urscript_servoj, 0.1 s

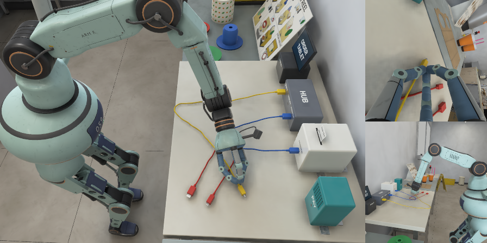R joints -1 57 97 85 -57 39, 535 -203 29, 24 -83 -50, -76 -48 43, 0, tips 0 -8 146, 7 4 145, -6 5 145. Torso joints 281. Base. Camera 434 -619 812, -8 63 -78, 100 5 -5
servoj([-0.0111, 1.0010, 1.6931, 1.4896, -0.9958, 0.6863])
rq_move(255)
set_thumb([0.000, -0.008, 0.146])
set_index([0.007, 0.004, 0.145])
set_middle([-0.006, 0.005, 0.145])
set_torso([0.281])
set_base([0.000, 0.000, 0.0000])

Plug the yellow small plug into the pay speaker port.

servoj([-0.0144, 0.9728, 1.7104, 1.4999, -0.9971, 0.6738])
rq_move(249)
set_thumb([0.000, -0.010, 0.147])
set_index([0.009, 0.005, 0.147])
set_middle([-0.008, 0.005, 0.146])
set_base([0.000, 0.000, 0.0001])
